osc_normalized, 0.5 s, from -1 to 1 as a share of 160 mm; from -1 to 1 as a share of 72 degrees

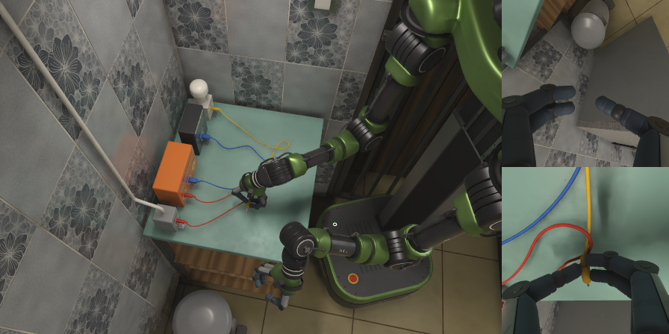R 573 -105 817, 18 13 -97, -87 48 -10, 5, tips 0 -13 128, 12 8 131, -12 12 130. L 600 224 952, 57 0 -82, -28 94 -20, 24, tips 0 21 130, 12 -20 130, -12 -20 130. Base. Camera 656 447 2156, -8 -46 -89, -98 22 -2

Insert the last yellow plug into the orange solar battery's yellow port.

[0.015, -0.208, 0.244, 0.113, -0.176, -0.348, 1.00, 0.000, 0.000, 0.000, 0.000, 0.000, 0.000, 0.000, 0.000, 0.000, 0.000, 0.000, 0.000, 0.000, 0.000, 0.000, 0.61, 0.000, 0.000, 0.000, 0.000, 0.000, 0.000, 0.000, 0.000, 0.000, 0.000, 0.000, 0.000]
